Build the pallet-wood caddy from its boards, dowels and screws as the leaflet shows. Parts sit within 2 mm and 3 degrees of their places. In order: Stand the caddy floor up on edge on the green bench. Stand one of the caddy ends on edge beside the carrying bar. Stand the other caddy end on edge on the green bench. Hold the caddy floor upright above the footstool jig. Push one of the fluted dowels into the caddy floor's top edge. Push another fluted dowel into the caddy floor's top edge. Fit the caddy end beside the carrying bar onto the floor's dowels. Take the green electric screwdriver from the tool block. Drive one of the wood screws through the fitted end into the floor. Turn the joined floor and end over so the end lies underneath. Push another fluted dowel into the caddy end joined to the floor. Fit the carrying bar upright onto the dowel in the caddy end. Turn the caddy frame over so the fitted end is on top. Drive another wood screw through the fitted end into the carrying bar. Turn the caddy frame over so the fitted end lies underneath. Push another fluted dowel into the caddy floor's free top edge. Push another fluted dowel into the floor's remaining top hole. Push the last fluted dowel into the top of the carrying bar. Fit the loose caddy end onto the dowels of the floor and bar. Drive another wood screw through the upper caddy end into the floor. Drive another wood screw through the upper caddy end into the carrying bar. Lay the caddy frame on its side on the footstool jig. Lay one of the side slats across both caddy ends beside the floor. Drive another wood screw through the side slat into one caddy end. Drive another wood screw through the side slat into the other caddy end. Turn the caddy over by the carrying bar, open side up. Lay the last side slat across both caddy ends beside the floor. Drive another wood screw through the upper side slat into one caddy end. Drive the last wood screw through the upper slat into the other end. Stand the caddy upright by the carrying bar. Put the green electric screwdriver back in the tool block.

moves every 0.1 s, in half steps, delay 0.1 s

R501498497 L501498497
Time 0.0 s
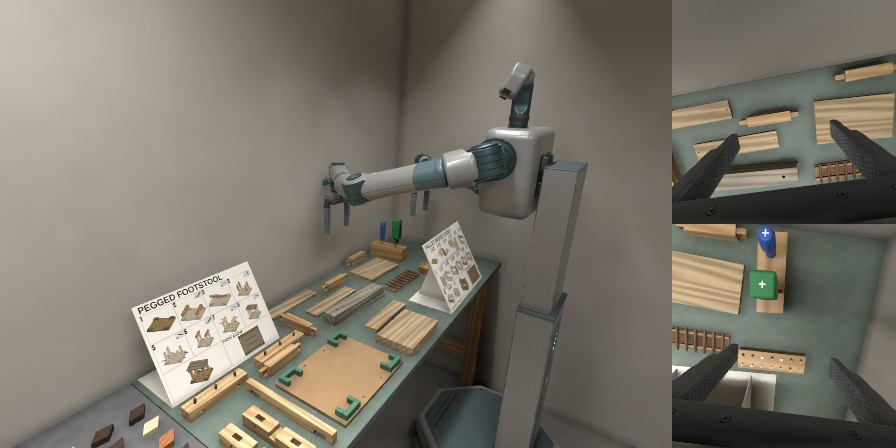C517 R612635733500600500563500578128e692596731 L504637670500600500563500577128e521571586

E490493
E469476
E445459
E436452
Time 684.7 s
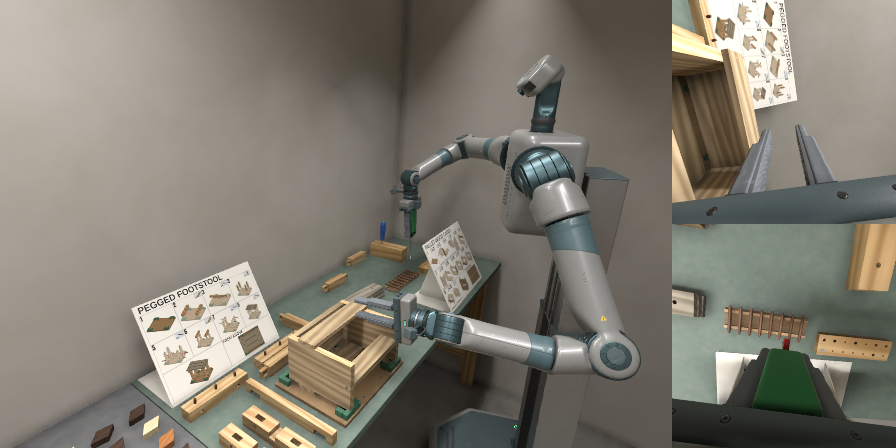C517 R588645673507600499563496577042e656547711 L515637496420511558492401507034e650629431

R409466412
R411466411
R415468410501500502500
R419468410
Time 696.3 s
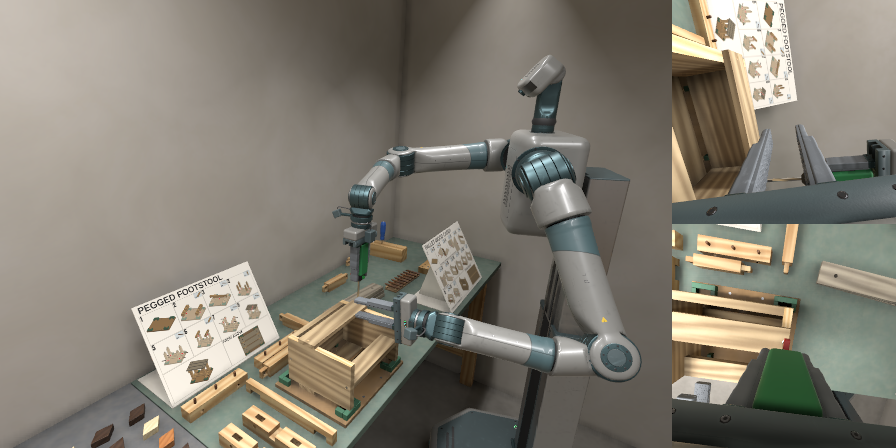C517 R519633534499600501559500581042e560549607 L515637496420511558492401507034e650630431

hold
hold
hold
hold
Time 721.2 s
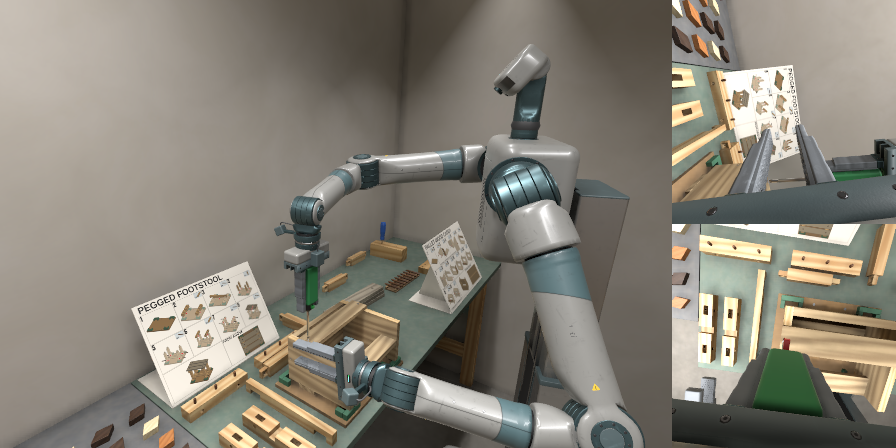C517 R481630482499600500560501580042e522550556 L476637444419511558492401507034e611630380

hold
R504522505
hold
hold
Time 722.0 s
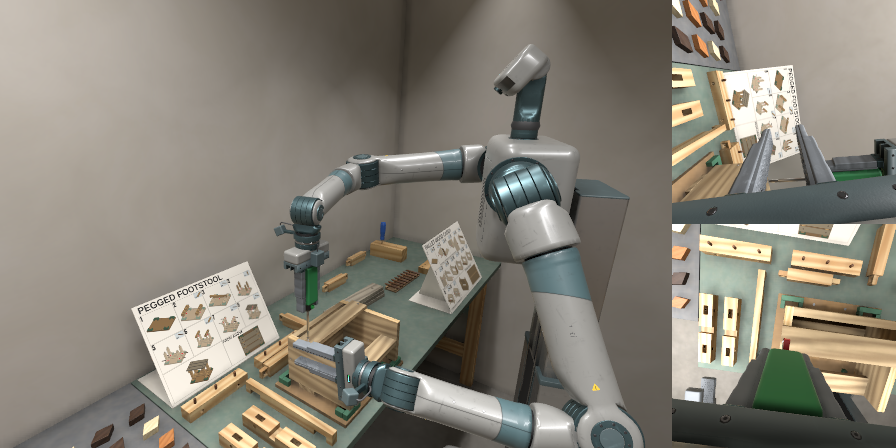C517 R480630482499600499560501580042e522550556 L476637444419511558492401507034e611630380

hold
hold
R504520505
hold
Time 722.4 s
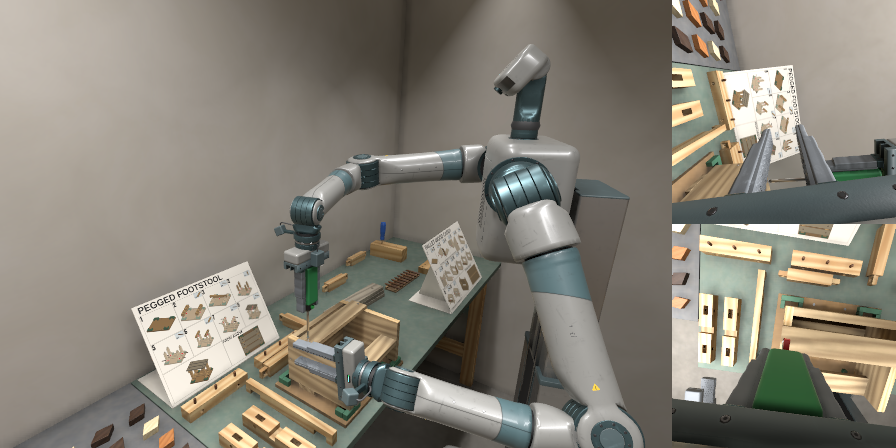C517 R480630482499600500560501580042e522550556 L476637444419511558492401507034e611630380

R504522505
hold
hold
hold
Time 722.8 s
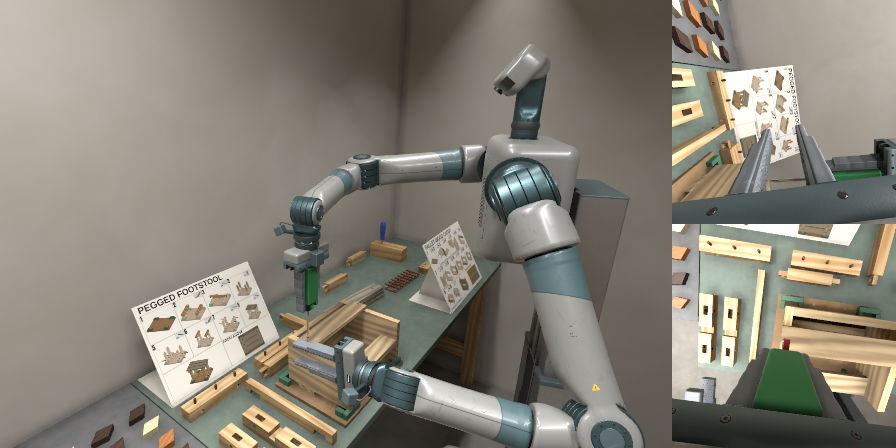C517 R480630482499600500560501580042e522550556 L476637444419511558492401507034e611630380

R506520505
hold
R506516505
R504512505
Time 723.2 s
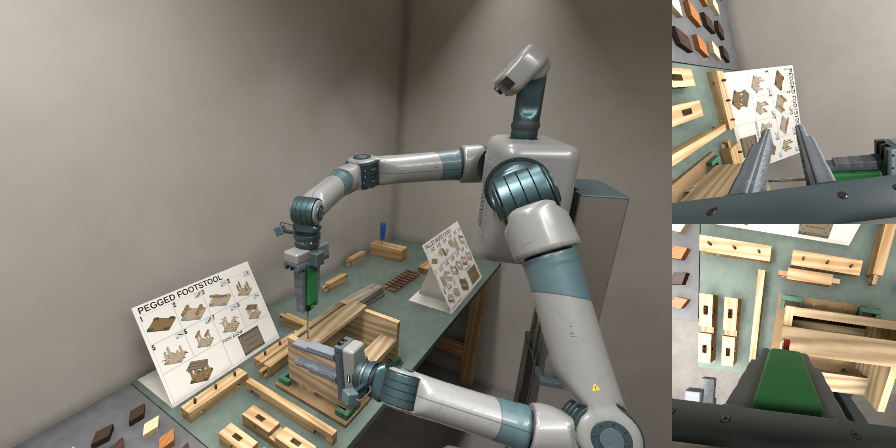C517 R480630482499600500560501580042e522550556 L476637444419511558492401507034e611630380

R504508505
R504504505
R506504505
R506502505
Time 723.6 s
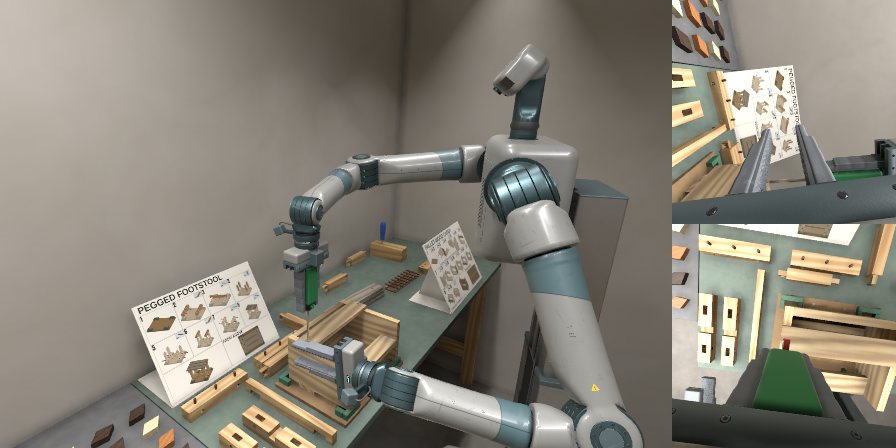C517 R480629482500600500560500580042e522550556 L476638444419511558492401507034e612630380

hold
hold
hold
hold
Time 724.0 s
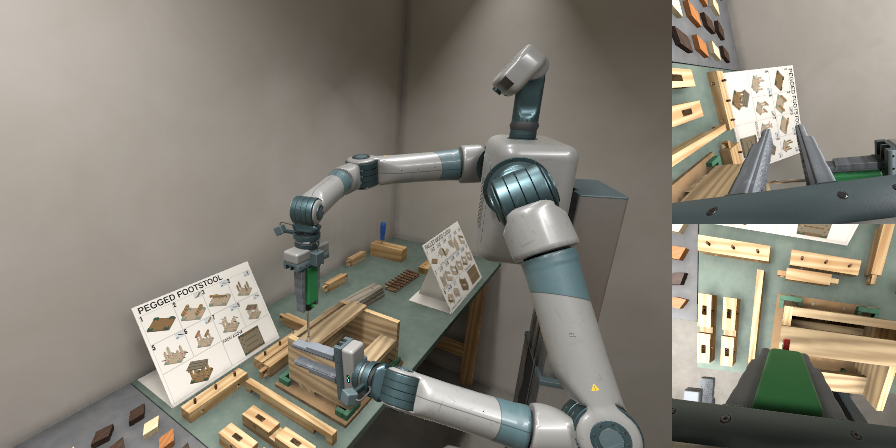C517 R481629482500600500560500580042e522550556 L476637444419511558492401507034e612630380

hold
hold
R504500505
R506500505503500501500
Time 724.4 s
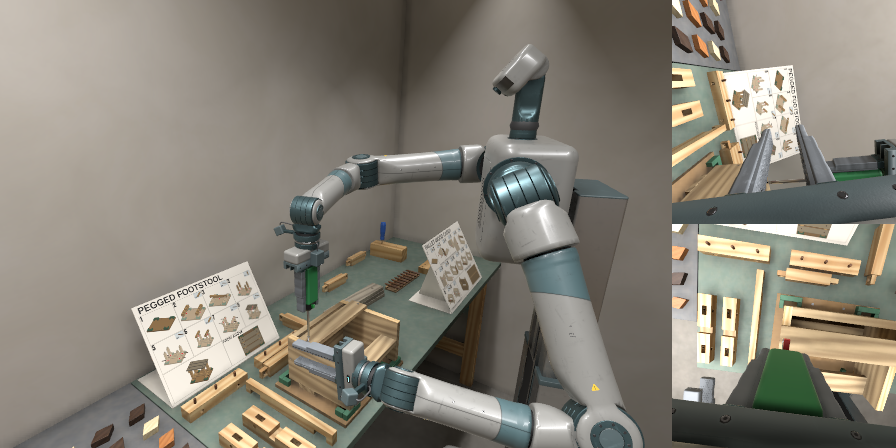C517 R481629482500600500560500580042e522550556 L476637444419511558492401507034e612629380

hold
hold
hold
R504500505
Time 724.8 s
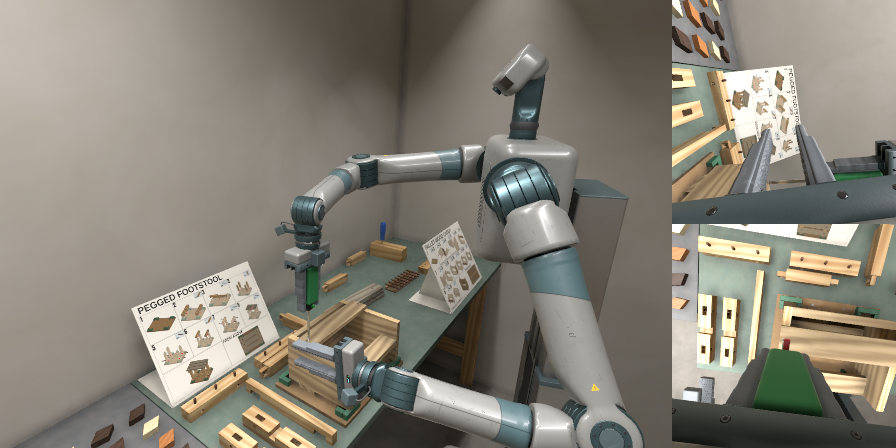C517 R481629482499600500560500580042e521550557 L476637444419511558492401507034e612629380

R502498506
R501498504501500497500
R501496504
hold
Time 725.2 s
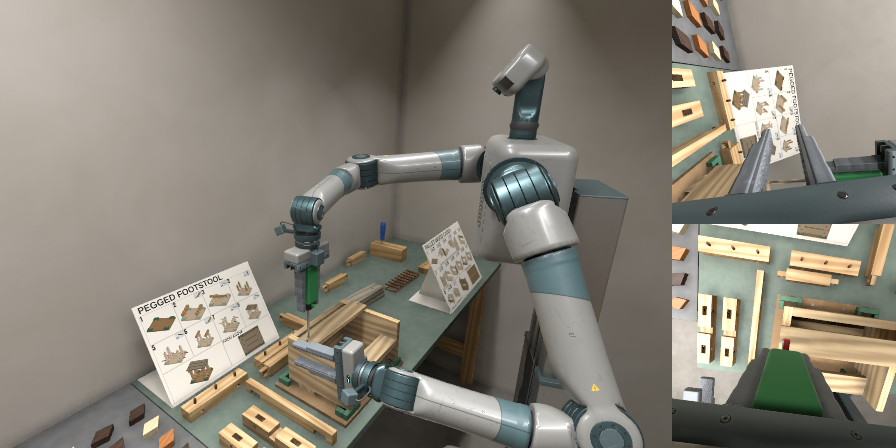C517 R481629483500600500560500580042e522550557 L476638444419511558492401507034e612630380

R504496501
R507496502
R509496503
R508496504
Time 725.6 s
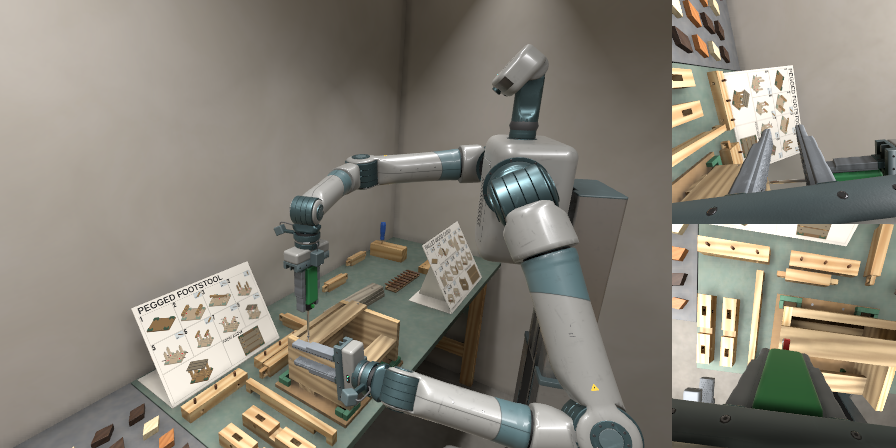C517 R481629482499600500560500580042e522550557 L476638444419511558492401507034e612629380

R506496506
R504496505
hold
R503498503
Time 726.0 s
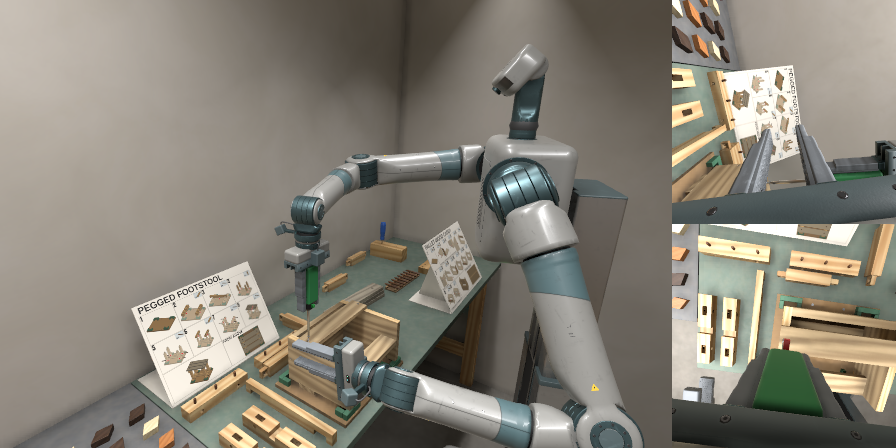C517 R481629483499600500560500580042e522550557 L476638444419511558492401507034e612629380

R505500503
hold
hold
hold
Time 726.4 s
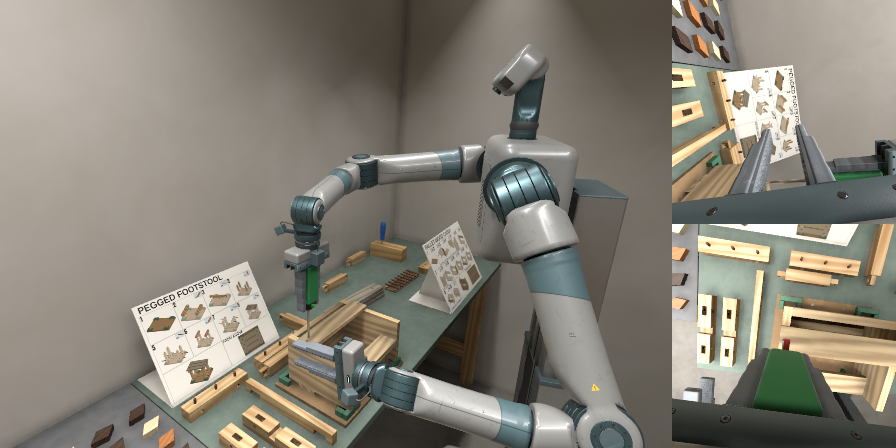C517 R481629483499600500561500580042e522550557 L476637444419511558492401507034e612629380

R505504503
R505510503
R505514503
R506518505
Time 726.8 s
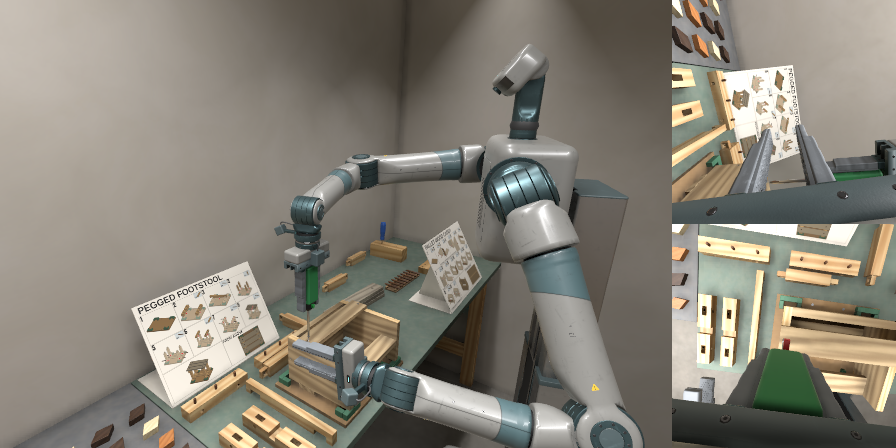C517 R481629482499600500560500580042e522550557 L476637444419511558492401507034e612629380

R504520505
R504520505503502497500
R504520505503502497500
hold
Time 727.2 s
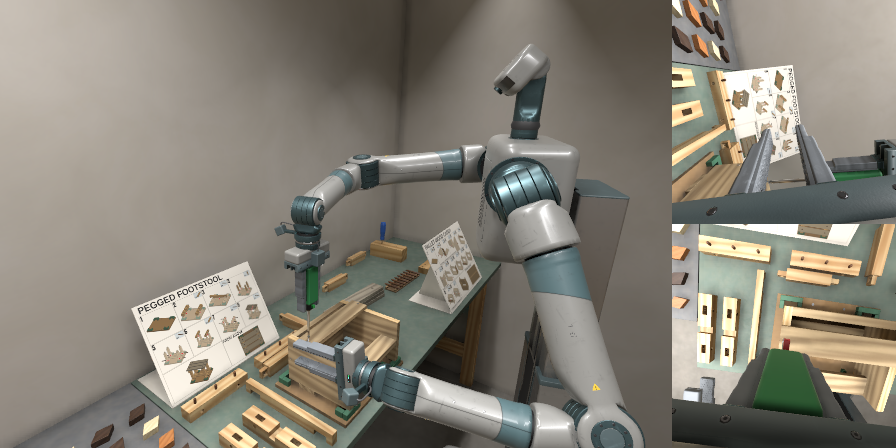C517 R481630482499600500560500580042e522550557 L476637444419511558492401507034e612629380

R504522505
hold
hold
R504520507
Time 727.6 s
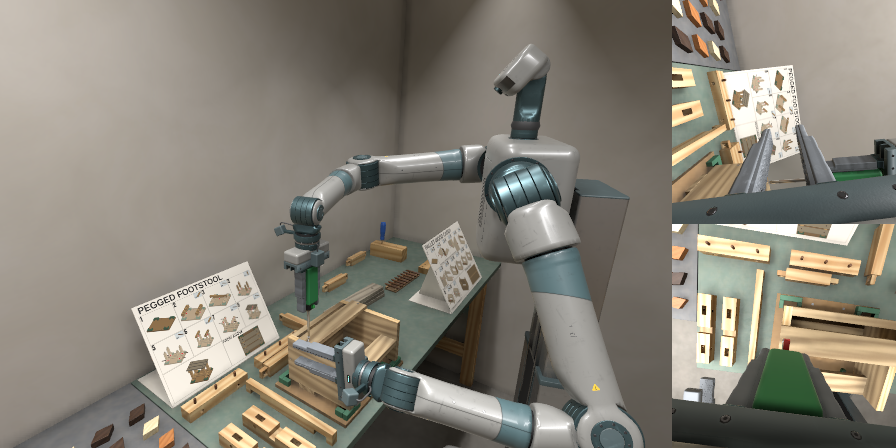C517 R481630482500600500560500580042e522551556 L476637444419511558492401507034e611630380

hold
hold
hold
R504522505
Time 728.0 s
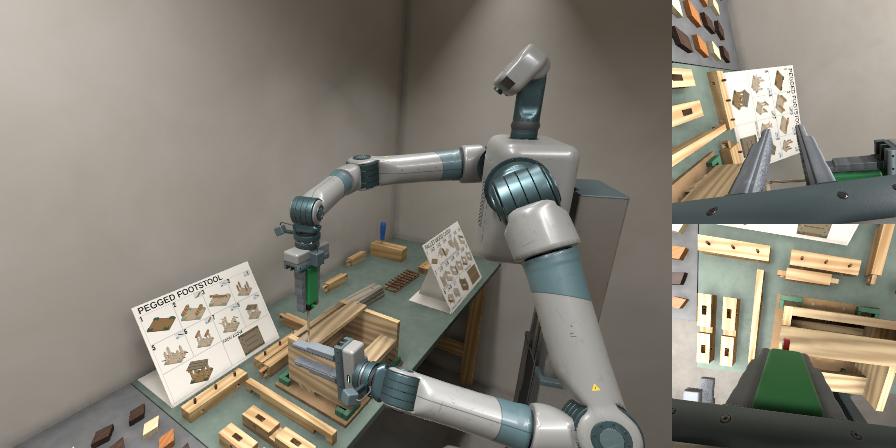C517 R481630482500600500560500580042e522551556 L476637444419511558492401507034e611630380

hold
hold
R506520505
hold
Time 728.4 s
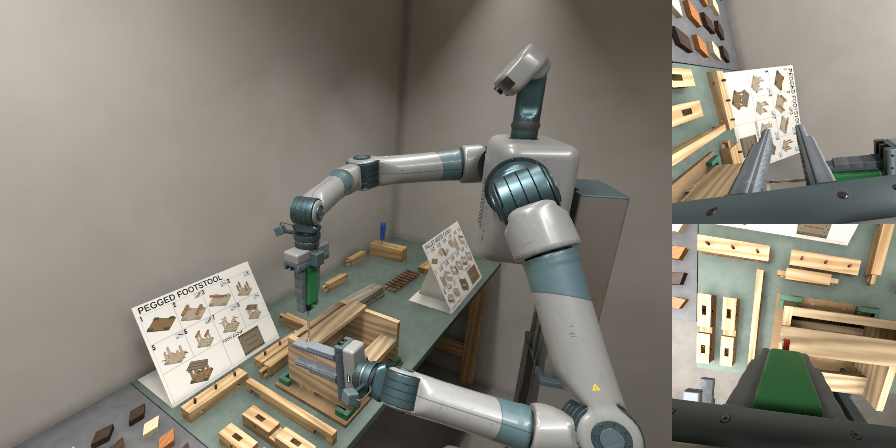C517 R481630482500600500560500580042e522551556 L476637444419511558492401507034e611630380

hold
R504522505
hold
hold
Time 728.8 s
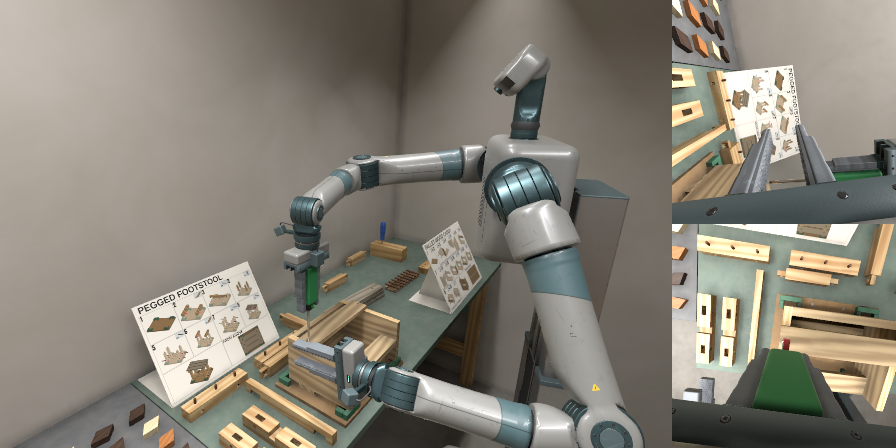C517 R481630482500600500560500580042e522551556 L476637444419511558492401507034e611630380

hold
hold
hold
hold
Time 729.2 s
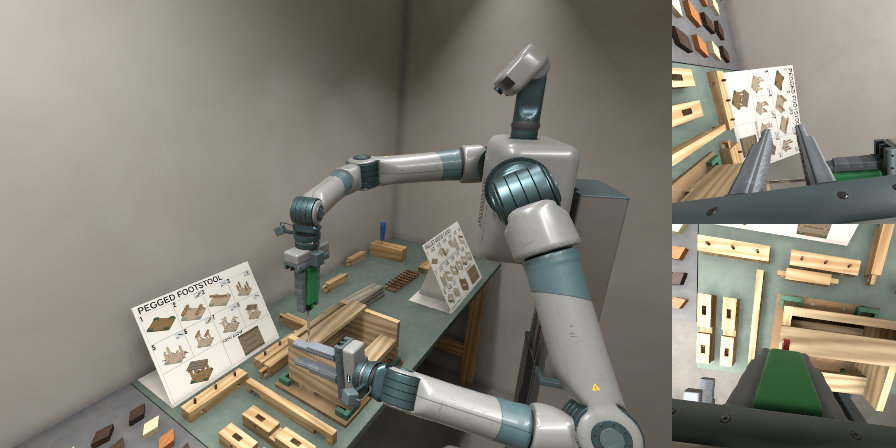C517 R481630482500600500560500580042e522551556 L476637444419511558492401507034e611630380

hold
hold
hold
hold
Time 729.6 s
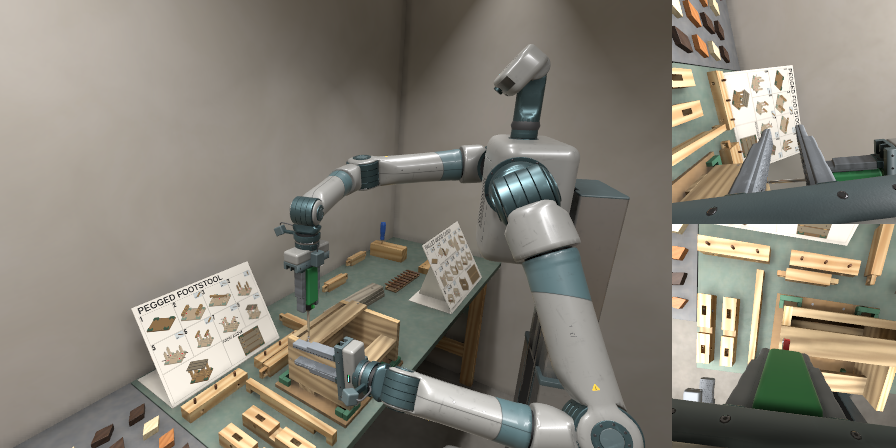C517 R481630482500600500560500580042e522551556 L476637444419511558492401507034e611630380

hold
hold
R504520505
hold
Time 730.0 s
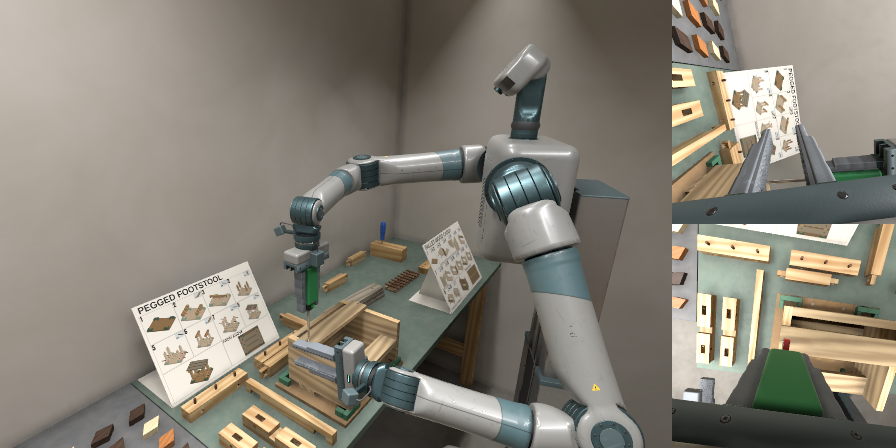C517 R481630482500600500560500580042e522551556 L476637444419511558492401507034e611630380

hold
R506522506
hold
hold
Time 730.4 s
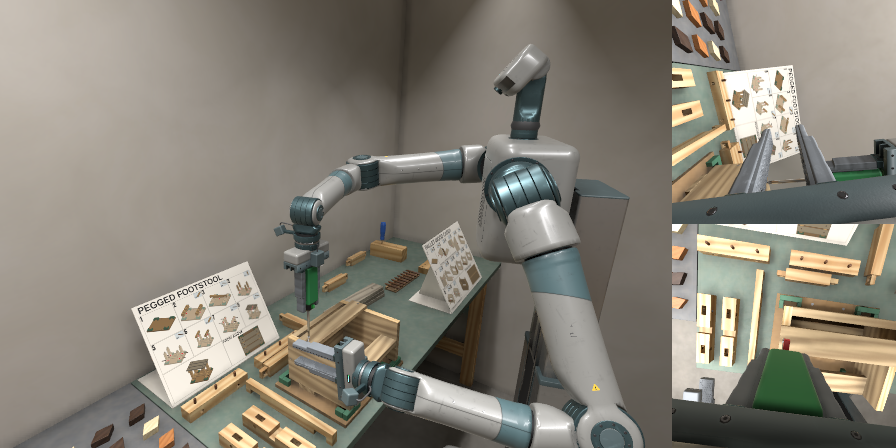C517 R481630482500600500560500580042e522551556 L476637444419511558492401507034e611630380

R504522505
R504522505
hold
hold
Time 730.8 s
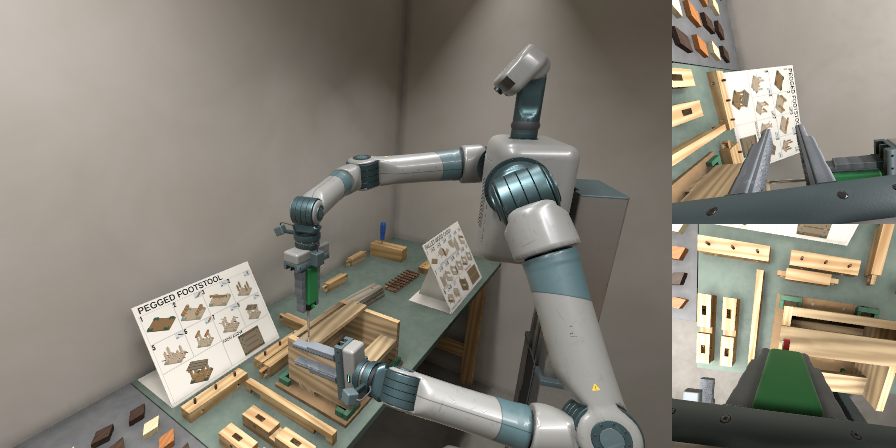C517 R481630482500600500560500580042e522551556 L476637444419511558492401507034e611630380

hold
hold
hold
hold
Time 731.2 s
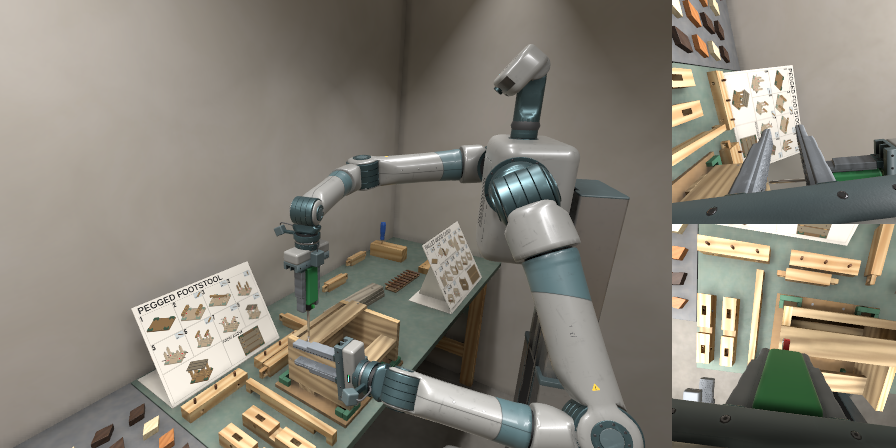C517 R481630482500600500560500580042e522551556 L476637444419511558492401507034e611630380

hold
hold
hold
hold
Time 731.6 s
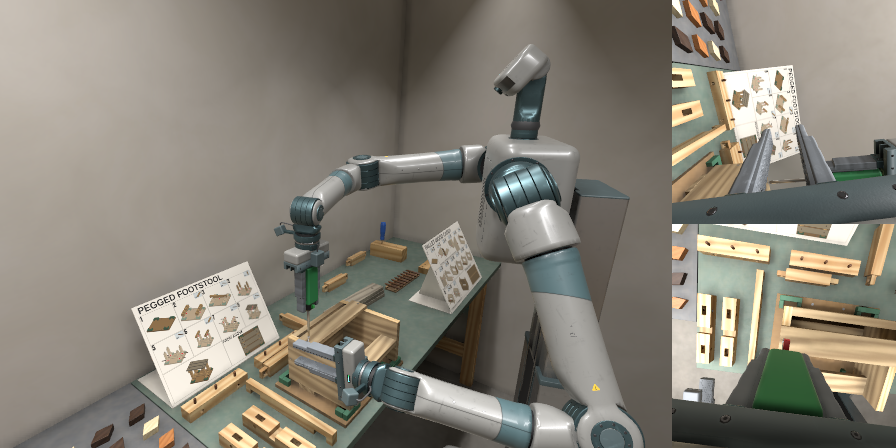C517 R481630482500600500560500580042e522551556 L476637444419511558492401507034e611630380

hold
hold
hold
hold
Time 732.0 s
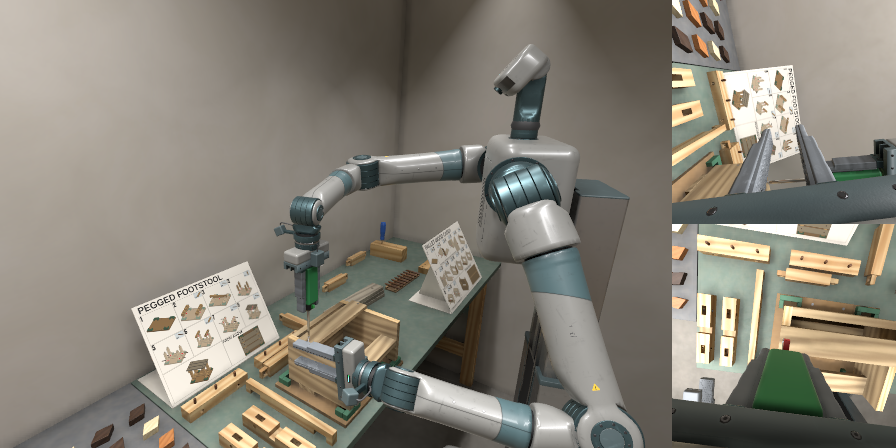C517 R481630482500600500560500580042e522551556 L476637444419511558492401507034e611630380

hold
hold
hold
hold
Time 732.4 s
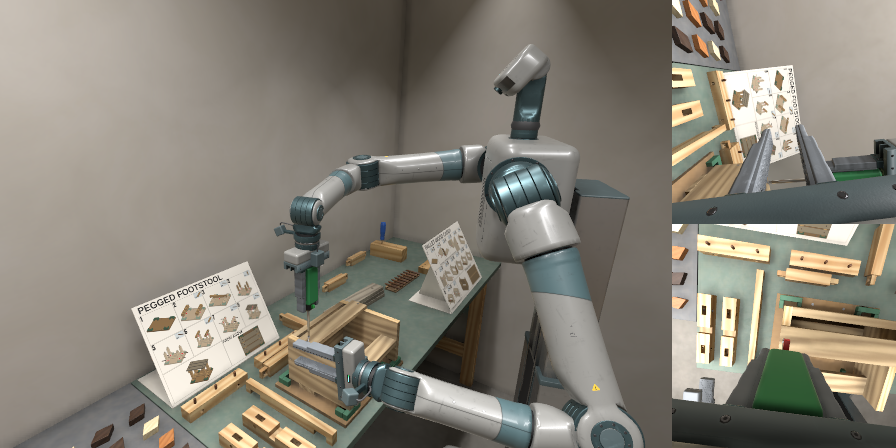C517 R481630482500600500560500580042e522551556 L476637444419511558492401507034e611630380

hold
hold
hold
hold
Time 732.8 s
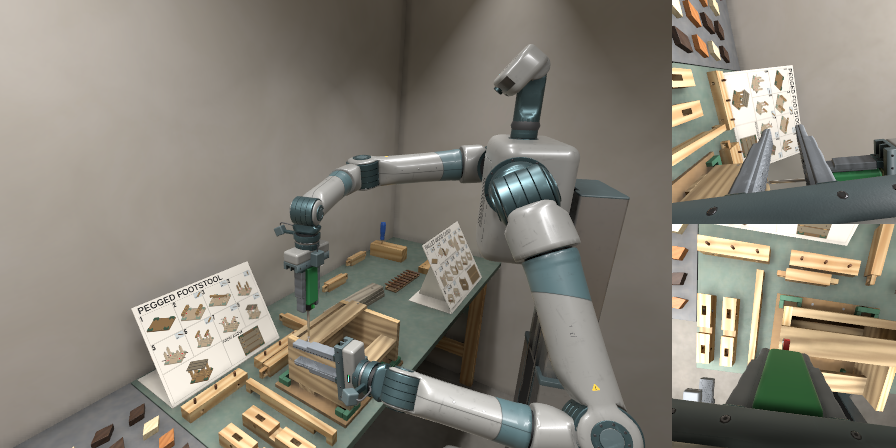C517 R481630482500600500560500580042e522551556 L476637444419511558492401507034e611630380

hold
hold
hold
hold
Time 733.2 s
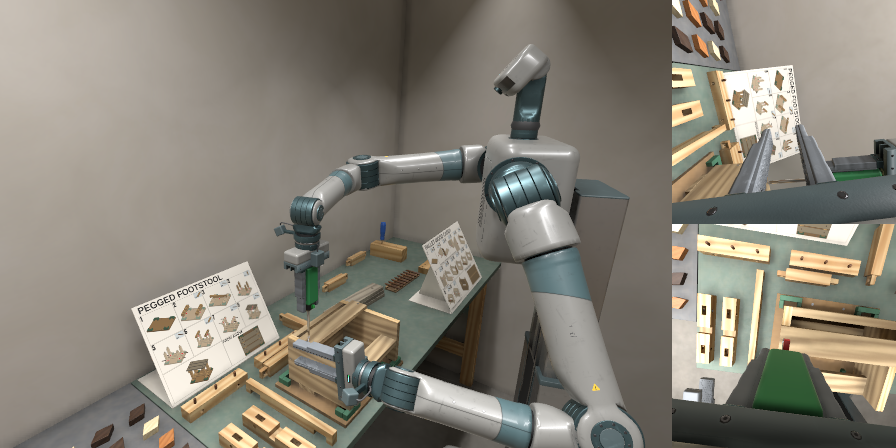C517 R481630482500600500560500580042e522551556 L476637444419511558492401507034e611630380

hold
hold
hold
hold
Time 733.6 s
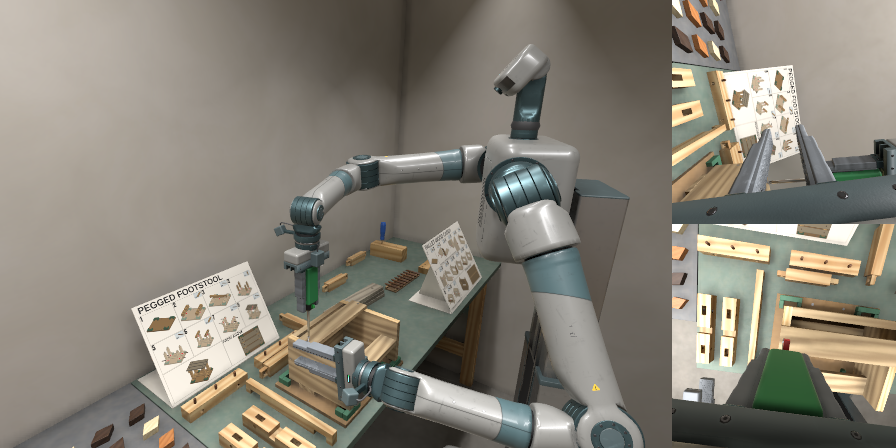C517 R481630482500600500560500580042e522551556 L476637444419511558492401507034e611630380

hold
hold
hold
hold
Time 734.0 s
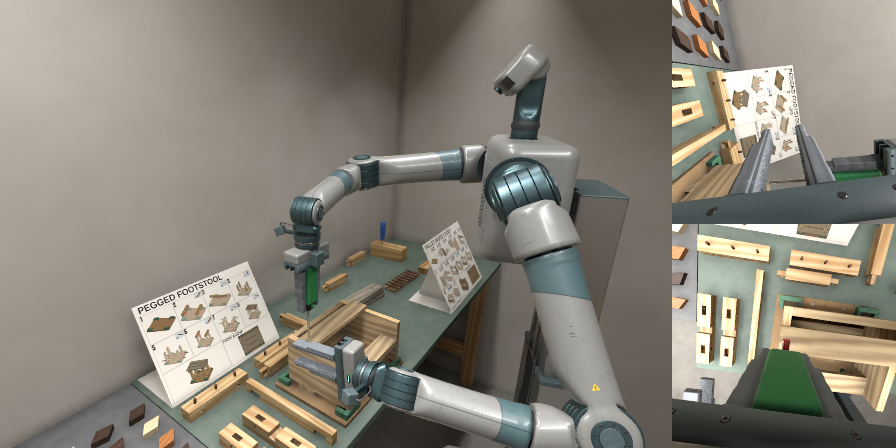C517 R481630482500600500560500580042e522551556 L476637444419511558492401507034e611630380

hold
hold
hold
hold
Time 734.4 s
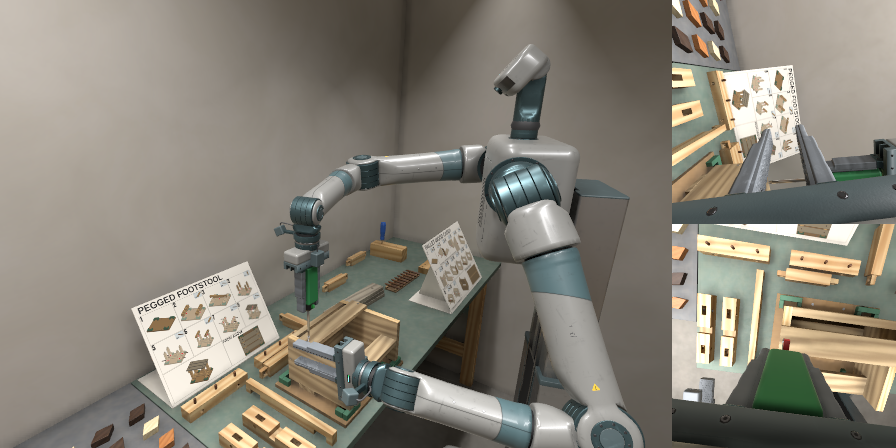C517 R481630482500600500560500580042e522551556 L476637444419511558492401507034e611630380

hold
hold
hold
hold
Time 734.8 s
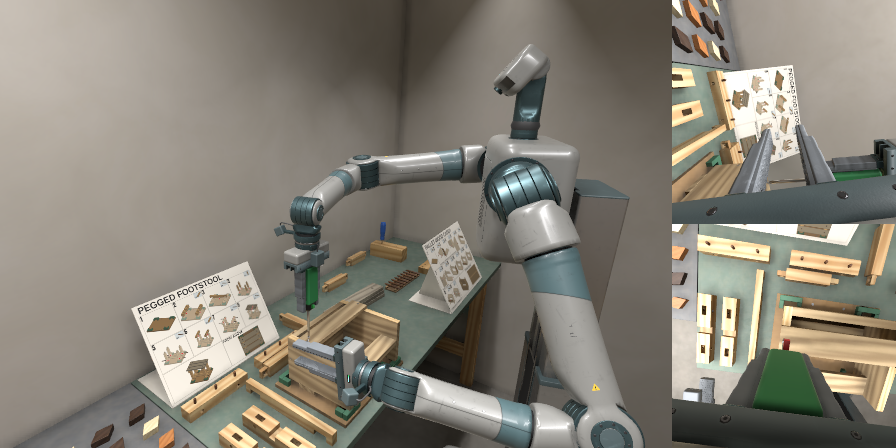C517 R481630482500600500560500580042e522551556 L476637444419511558492401507034e611630380

hold
hold
hold
hold
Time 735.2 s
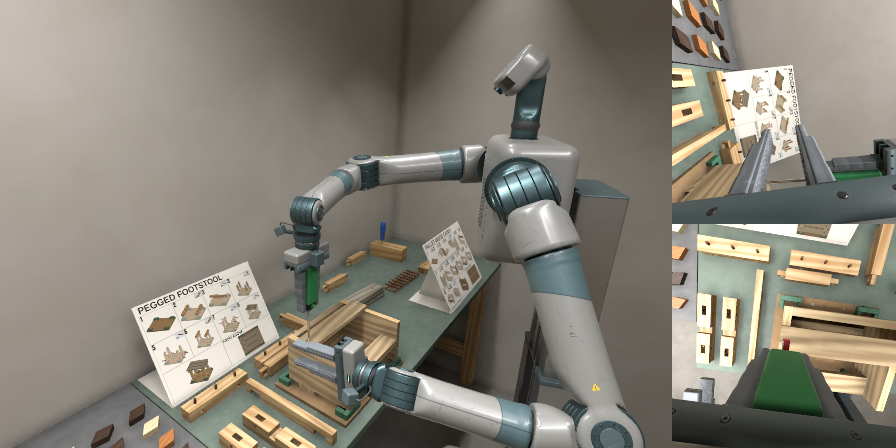C517 R481630482500600500560500580042e522551556 L476637444419511558492401507034e611630380

hold
hold
hold
hold
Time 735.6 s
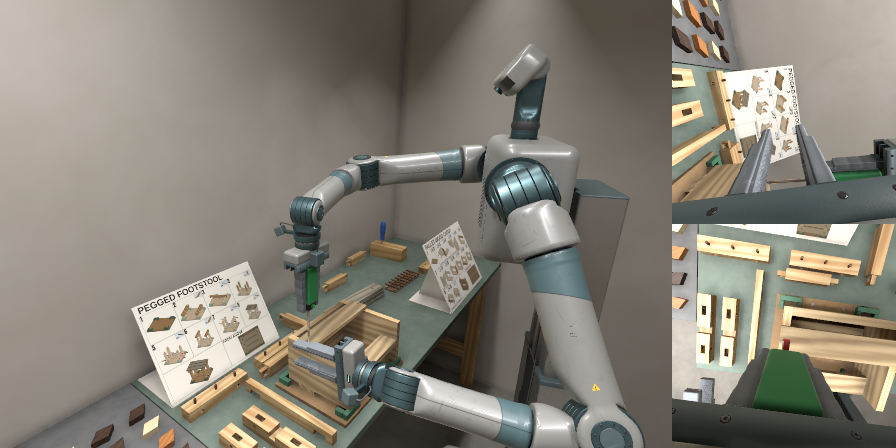C517 R481630482500600500560500580042e522551556 L476637444419511558492401507034e611630380

hold
hold
hold
hold
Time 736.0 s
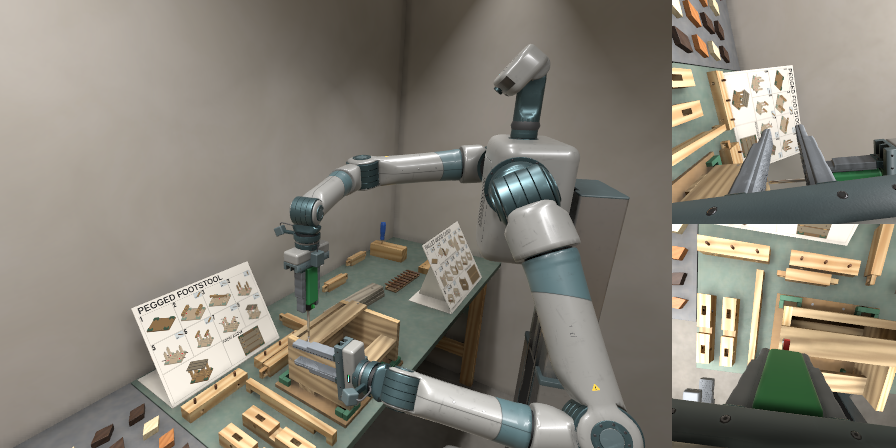C517 R481630482500600500560500580042e522551556 L476637444419511558492401507034e611630380

hold
hold
hold
hold
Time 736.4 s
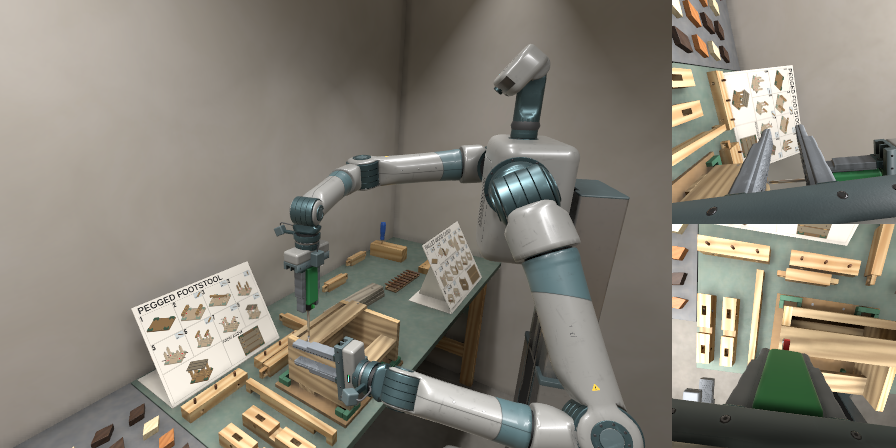C517 R481630482500600500560500580042e522551556 L476637444419511558492401507034e611630380

hold
hold
hold
hold
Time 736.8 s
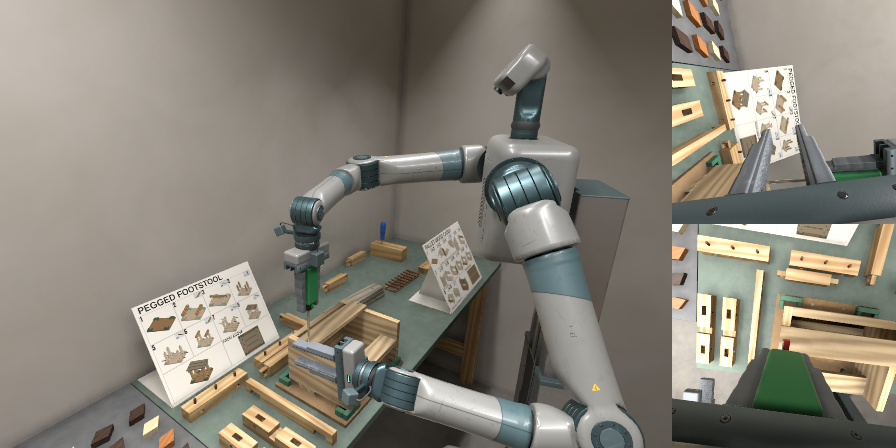C517 R481630482500600500560500580042e522551556 L476637444419511558492401507034e611630380

hold
hold
hold
hold
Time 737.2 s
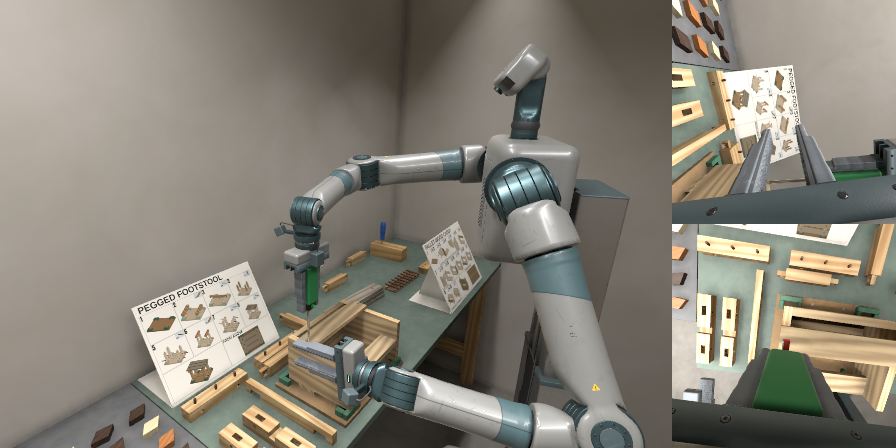C517 R481630482500600500560500580042e522551556 L476637444419511558492401507034e611630380

hold
R506518505
R506514505
R506508505
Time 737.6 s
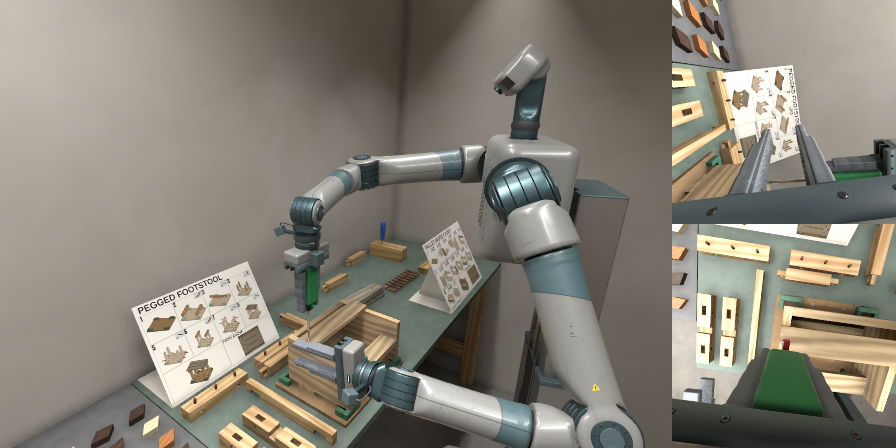C517 R481630482499600500560500580042e522551556 L476637444419511558492401507034e611630380

R504504505
R504500505
hold
R506500505
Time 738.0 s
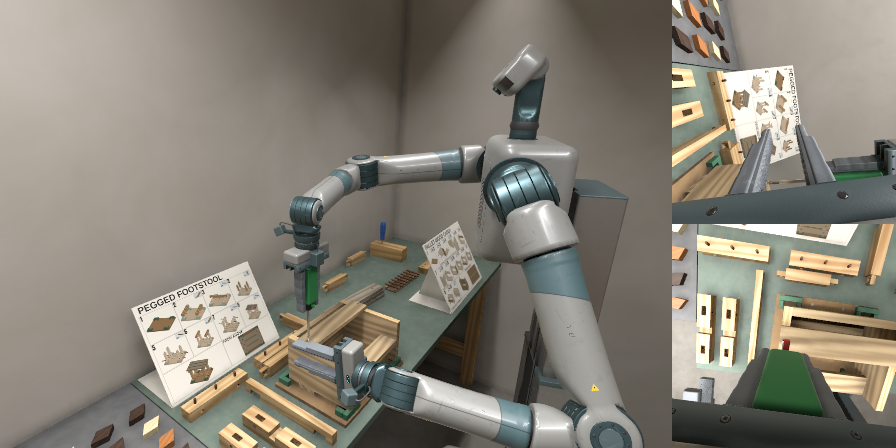C517 R481630482500600500561500580042e522550556 L476638444419511558492401507034e612630380

hold
hold
hold
hold
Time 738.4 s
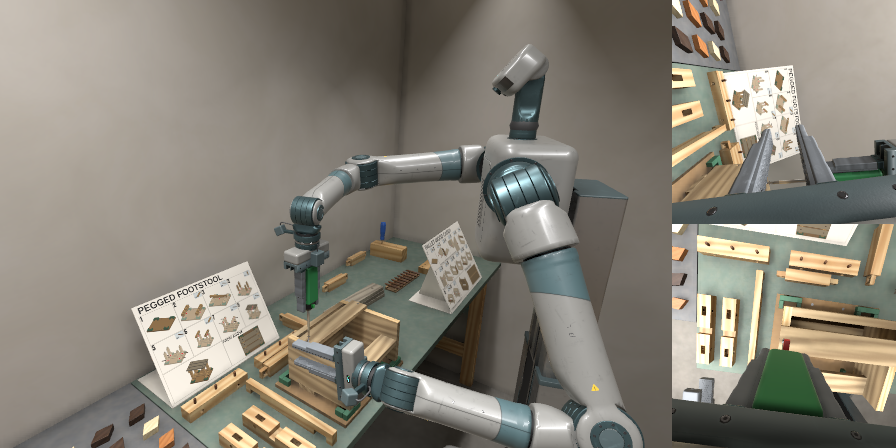C517 R481630482500600500561500580042e522550557 L476637444419511558492401507034e612630380

hold
hold
R503500503
hold
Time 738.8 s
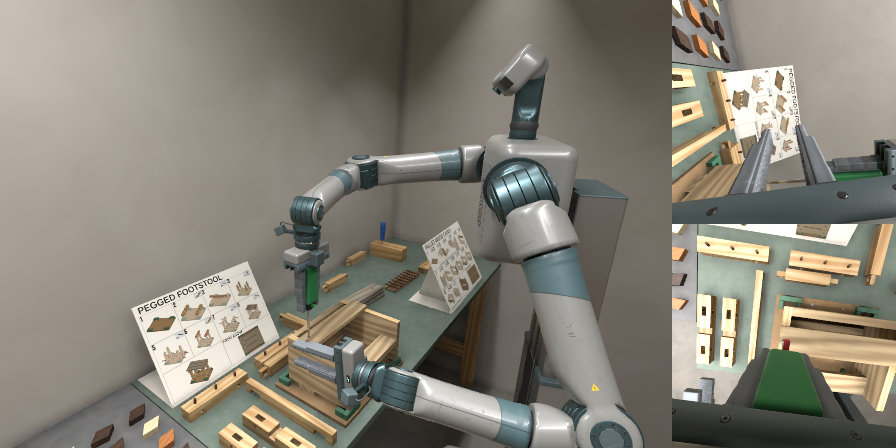C517 R481630483500600500561500579042e522550557 L476637444419511558492401507034e612629380

hold
R503500503
hold
R501500504
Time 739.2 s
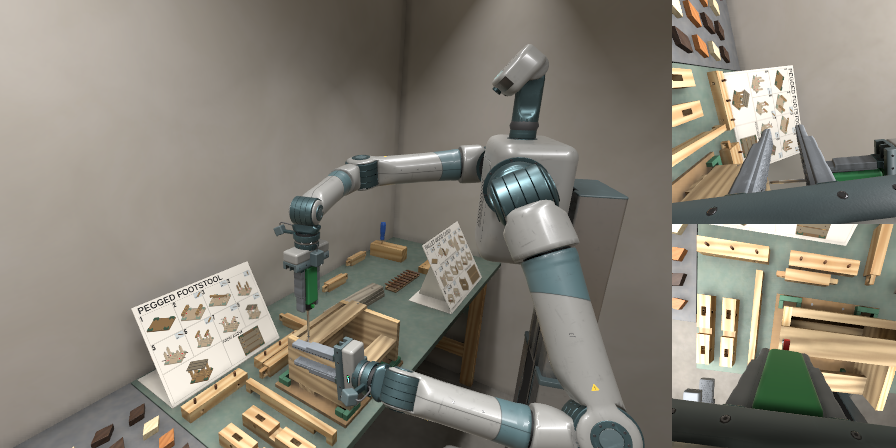C517 R480630482500600501561500579042e522550556 L476637444419511558492401507034e612629380

hold
hold
hold
hold
hold
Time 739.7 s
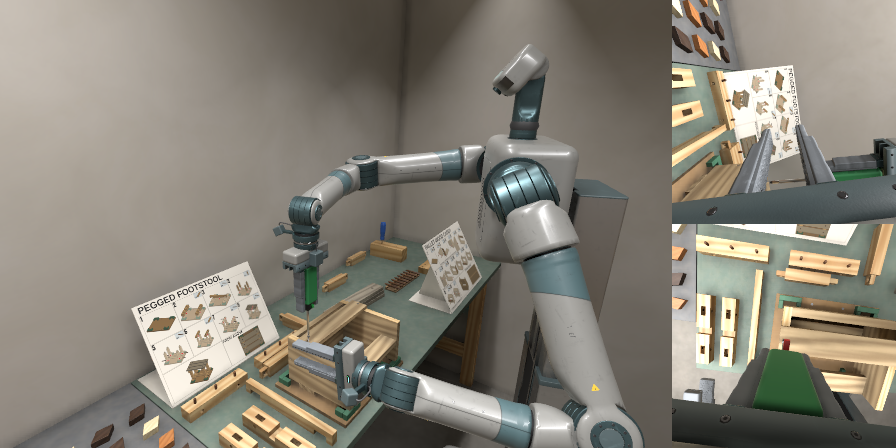C517 R480630483500600500561499579042e522551556 L476637444419511558492401507034e612629380

R501500504
hold
hold
hold
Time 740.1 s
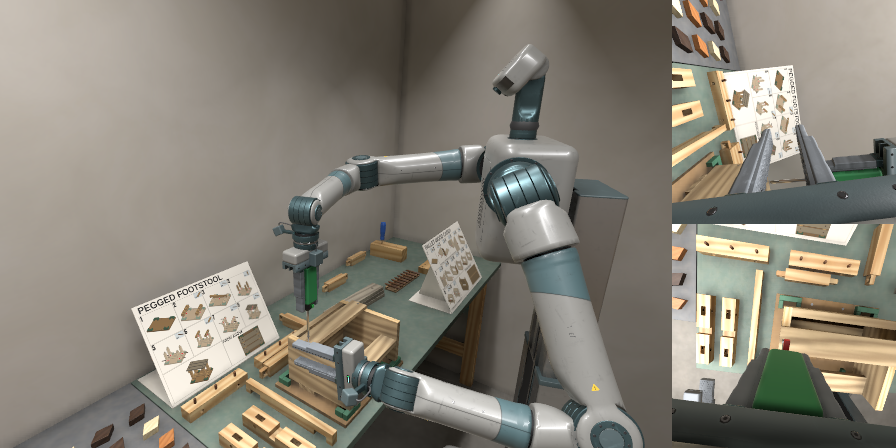C517 R480630483501600500561499579042e522551556 L476637444419511558492401507034e612630380

hold
hold
R503506501
R503512501
